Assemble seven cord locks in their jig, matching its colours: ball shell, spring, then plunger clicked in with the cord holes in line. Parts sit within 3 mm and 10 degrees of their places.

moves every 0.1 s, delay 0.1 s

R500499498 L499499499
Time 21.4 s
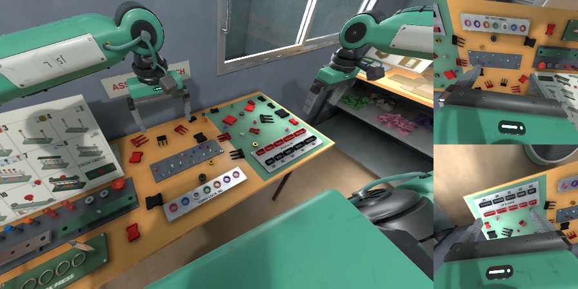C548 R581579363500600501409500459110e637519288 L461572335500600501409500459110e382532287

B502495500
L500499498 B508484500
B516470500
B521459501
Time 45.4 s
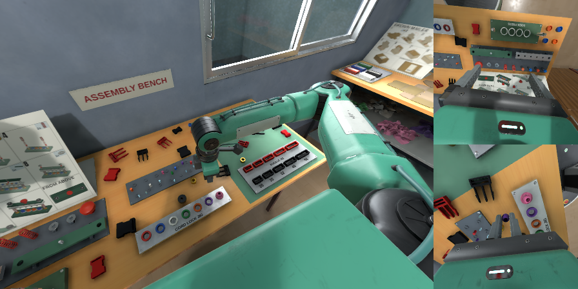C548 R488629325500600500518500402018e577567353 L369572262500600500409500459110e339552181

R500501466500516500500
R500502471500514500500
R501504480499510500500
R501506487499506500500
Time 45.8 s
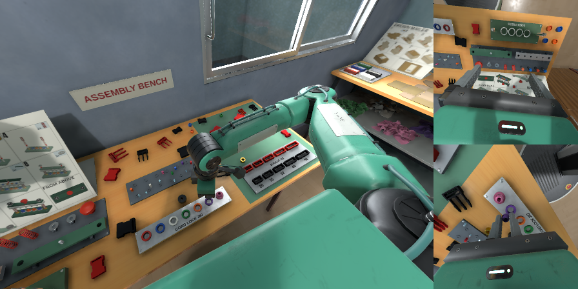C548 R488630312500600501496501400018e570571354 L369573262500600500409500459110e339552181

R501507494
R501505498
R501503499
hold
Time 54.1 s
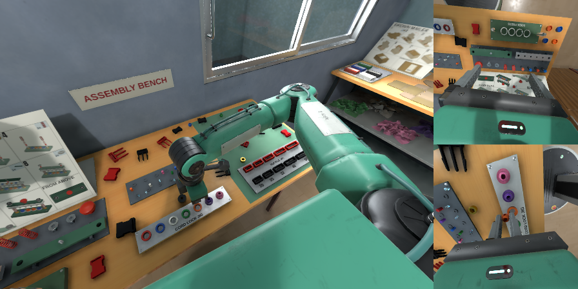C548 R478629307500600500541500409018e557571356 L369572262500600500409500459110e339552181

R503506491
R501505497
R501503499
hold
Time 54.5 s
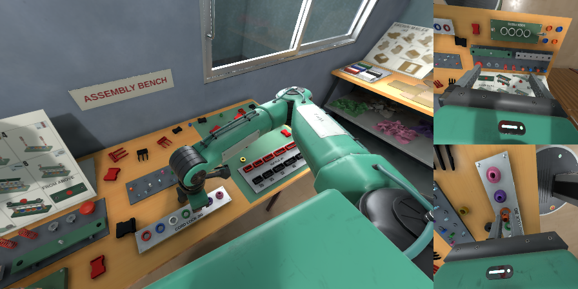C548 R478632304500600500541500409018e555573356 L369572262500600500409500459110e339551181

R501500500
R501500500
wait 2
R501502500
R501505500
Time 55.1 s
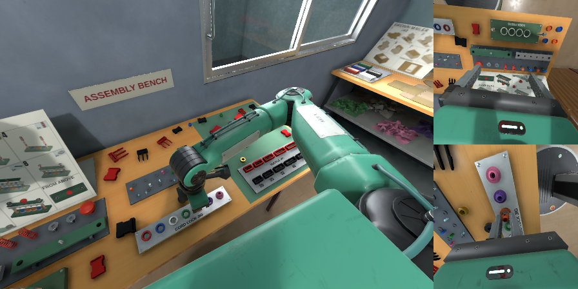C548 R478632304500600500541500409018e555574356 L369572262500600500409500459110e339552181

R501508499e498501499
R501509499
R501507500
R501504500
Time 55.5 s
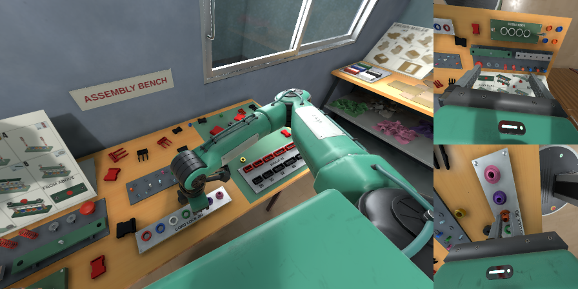C548 R478636304500600500541500409018e555575356 L369572262500600500409500459110e339552181

hold
R501500500500499500511
hold
hold
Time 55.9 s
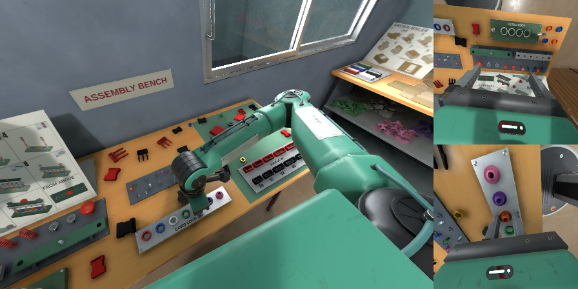C548 R478637304500600500542500409028e555576356 L369572262500600500409500459110e339552181

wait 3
R501494500
R501488501500501500500
R502482506500502500500
R503480514501504500500
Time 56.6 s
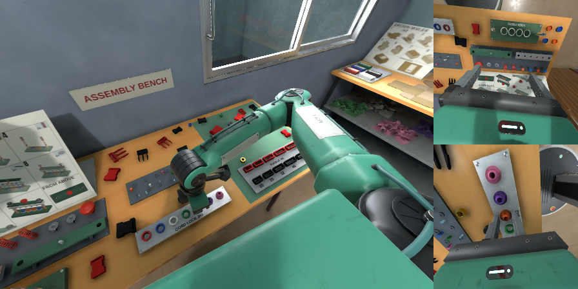C548 R478635304500600500542500409029e555574356 L369572262500600500409500459110e339552181

R506486530501509500500
R509493546500514500500
R511498554500516500500
R511500555500516500500
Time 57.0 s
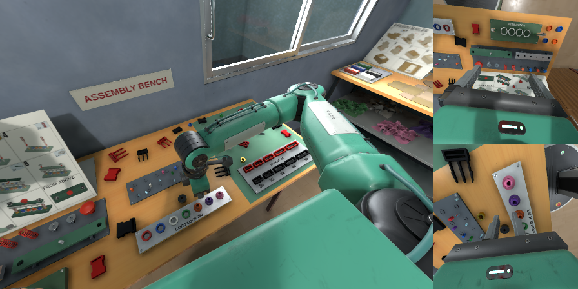C548 R480629317500600500530500404029e565569356 L369572262500600500409500459110e339552181

R510500555500517500500
R510499555501517500500e521495495
R510500554501516500500e518495496
R510500555501516500500e513495497
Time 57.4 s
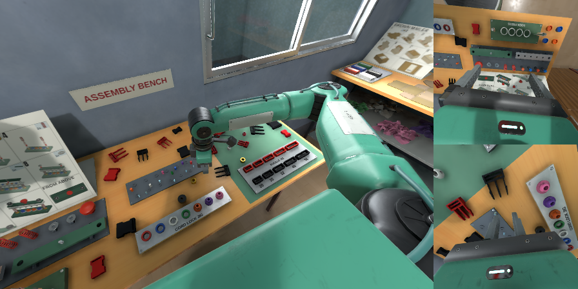C548 R485629340500600500505500400029e577568353 L369573262500600500409500459110e339552181

R510500555500516500500
R510499556501516500500
R510499555501517500500
R510499555501517500500
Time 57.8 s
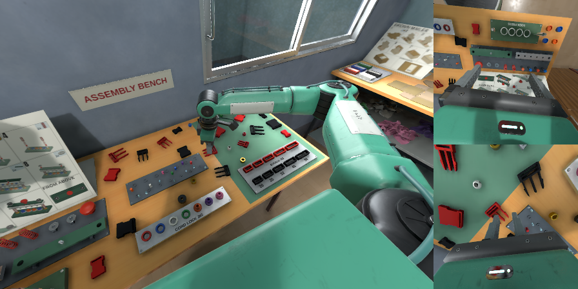C548 R489629365500600500481500402029e581567352 L369573262500600500409500459110e339552181

R510499555501516500500
R510499555501516500500e491498503
R510499555501516500500e485497505
R509499555501516500500e482499505
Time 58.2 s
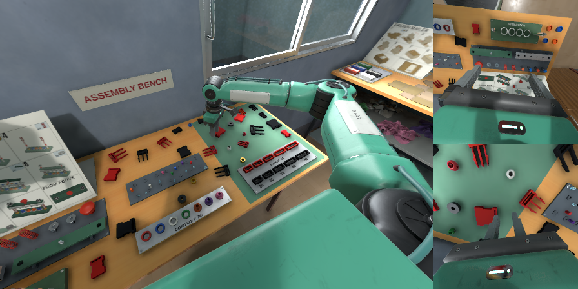C548 R494629389500600500457500410029e579566352 L369572262500600500409500459110e339552181

R509500555501516500500e477500506
R509500555501516500500
R509500554501516500500
R508502550501515500500
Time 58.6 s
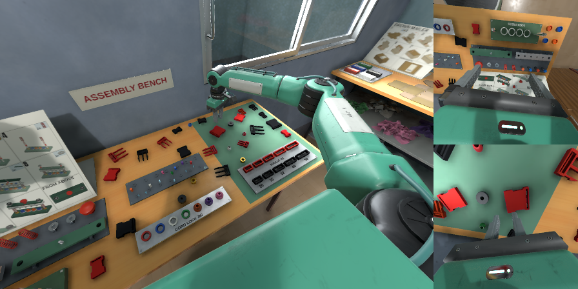C548 R498629413500600499437500423029e570566355 L369572262500600500409500459110e339552181

R506506538501512500500
R504509526501508500500
R502509514
R501508504501501500500
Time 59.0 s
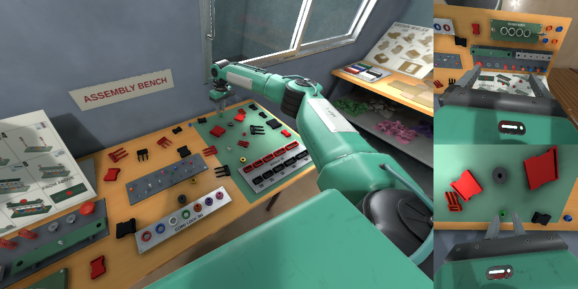C548 R501631430500600499424499435029e558568356 L369572262500600500409500459110e339552180

R501504500
R500501499
R500500499
hold
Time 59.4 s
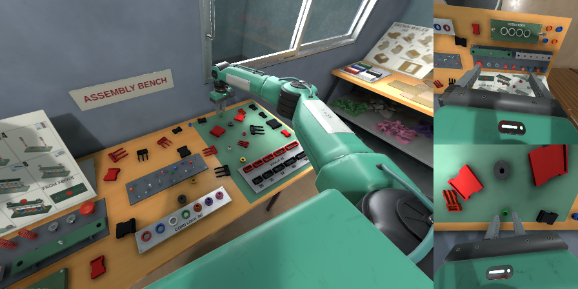C548 R501633432500600500423500436029e556569356 L369572262500600500409500459110e339552180

hold
hold
R502502498
R503506498
R503510498
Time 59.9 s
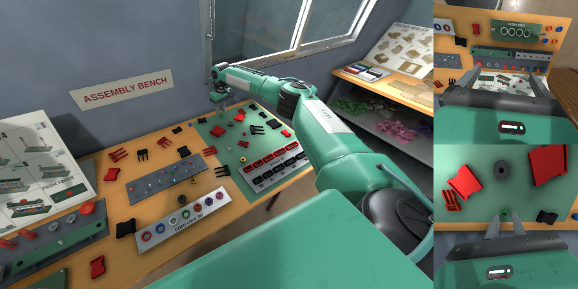C548 R501634431500600500423500436029e556569356 L369572262500600500409500459110e339552180

R503511498
R502509499
R501504500
hold
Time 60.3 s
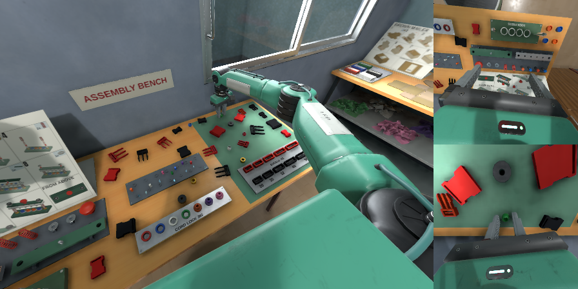C548 R502639431500600500423500436029e557571356 L369572262500600500409500459110e339552180

hold
R501499498500500500487
hold
R501499499
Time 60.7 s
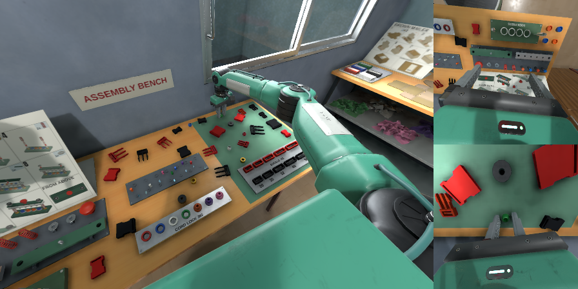C548 R502639431500600500423500436018e557572356 L369572262500600500409500459110e339552180

hold
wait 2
R501494499
R501487498e500492501
R499478494500501500500e504488501
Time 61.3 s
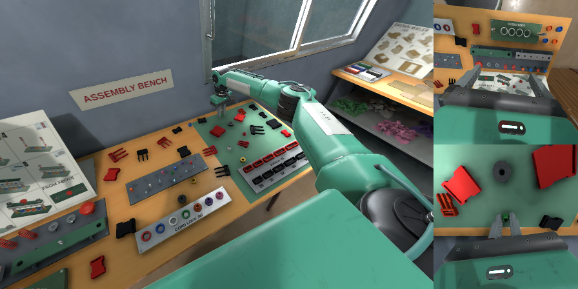C548 R502637431500600500423500436018e557571356 L369572262500600500409500459110e339552180

R497474486500502500500e512486500
R494480469500503500500e522491499
R491489454500505500500
R489495446500506500500
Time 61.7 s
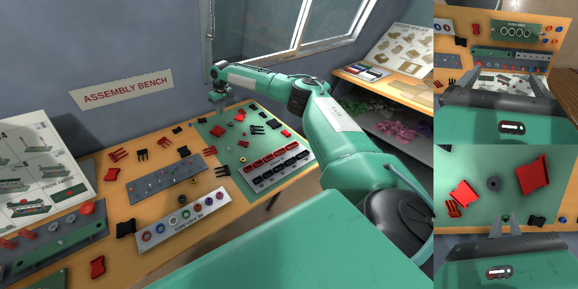C548 R500629422500600500421501439018e564566356 L369572262500600500409500459110e339552180

R488499443499506500500
R487500444499506500500
R487500444499506500500e512501497
R488500444499506501500e509499498
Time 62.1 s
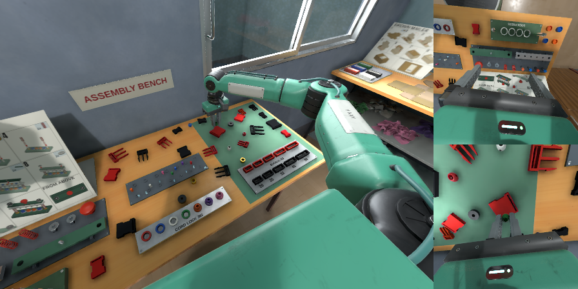C548 R494629398501600501416501446018e575567354 L369573262500600500409500459110e339552180

R488499444499507501500
R487499444499507500500
R487500443500506500500
R487500444500506500500
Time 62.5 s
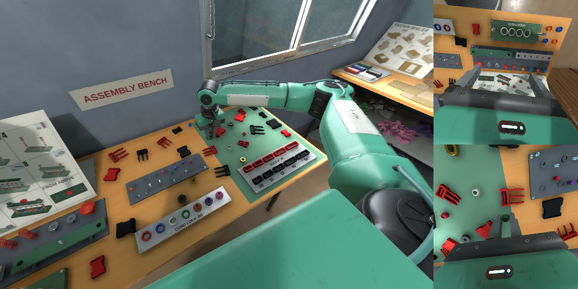C548 R488628375500600501411501455018e578567353 L369572262500600500409500459110e339552181

R488499443499506500500e492503502
R487499444499506500500e488503503
R487499445499506500500e485503504
R488500445499506500500
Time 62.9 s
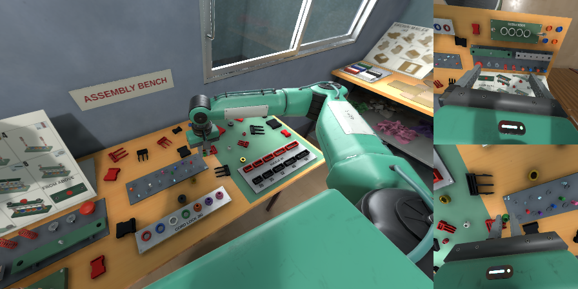C548 R482628351500600501407501463018e576568353 L369572262500600500409500459110e339552181

R488500444500506500500
R488499445500506500500
R488499445499507500500
R488499445499507501500
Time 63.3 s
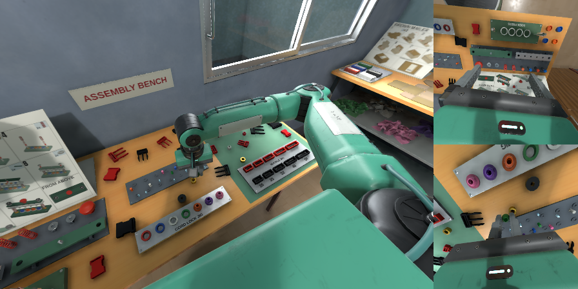C548 R476628327501600501404501472018e566570355 L369572262500600500409500459110e339551181

R488499446500506501500
R490500451500505500500
R492501459500504500500e465506498
R494504471499503500500
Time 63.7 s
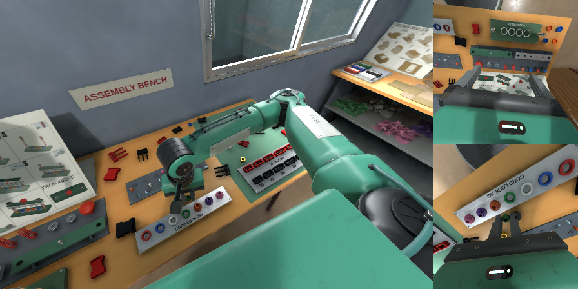C548 R471629305500600501402500480018e550575356 L369572262500600500409500459110e339552181

R497507482499502500500
R500507491
R500505496
R500503499
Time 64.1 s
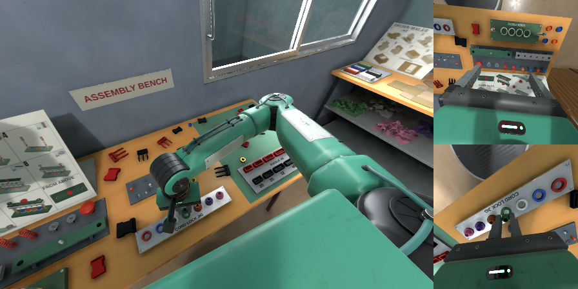C548 R469632298500600500401500483018e543578355 L369572262500600500409500459110e339552181

R501502500
hold
hold
hold
R501502500
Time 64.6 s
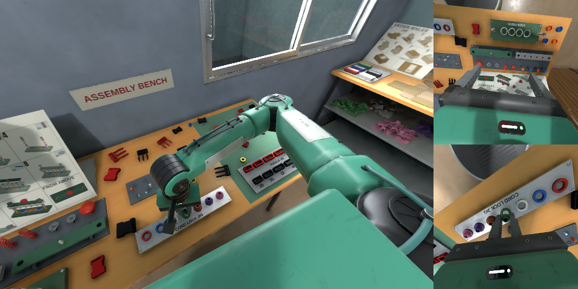C548 R469633298500600500401500483018e543579355 L369572262500600500409500459110e339552181

R501505500
R501508500
R501509500
R502507500
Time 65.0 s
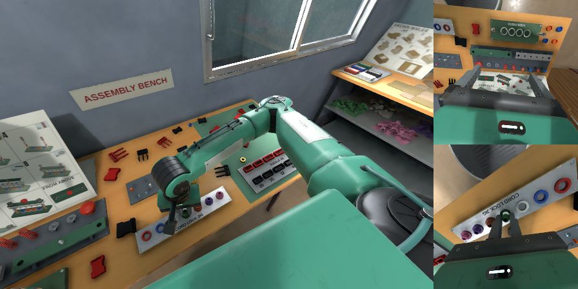C548 R469635299500600500401500483018e543580355 L369572262500600500409500459110e339552181

R502503499
hold
R501500499500501501510
hold
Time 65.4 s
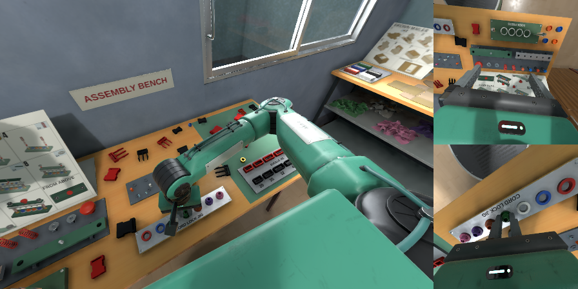C548 R469637299500600500401500483021e543581354 L369572262500600500409500459110e339552181

R500499500500500500500
hold
hold
hold
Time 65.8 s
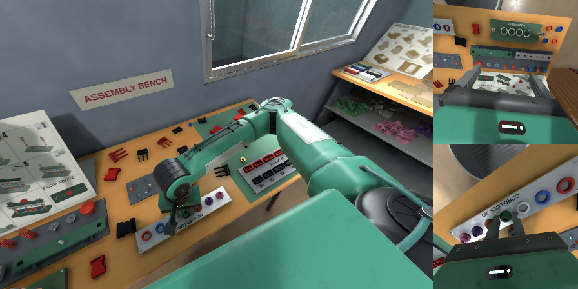C548 R469637299500600500401500483028e543581354 L369572262500600500409500459110e339552181

R502495500
R502489500
R503483503
R506481509
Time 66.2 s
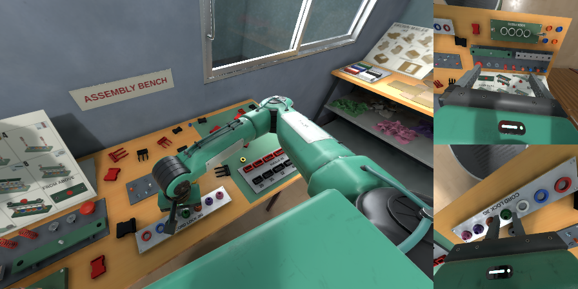C548 R469634299500600500401500483028e543580354 L369572262500600500409500459110e339552181

R514485523
R521492536500499500500
R525497543e549488500
R526499546500499500500e549488497
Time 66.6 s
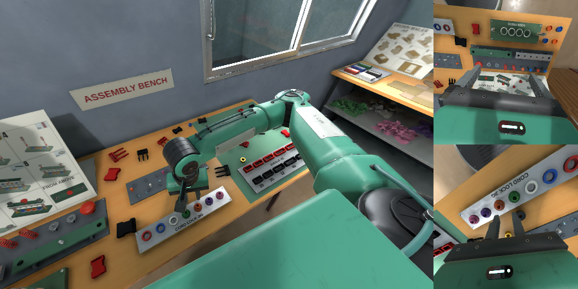C548 R476629310500600500402500482028e554575356 L369572262500600500409500459110e339552181

R525500546e547489495
R526500546501499500500
R526500546
R526499546500499500500
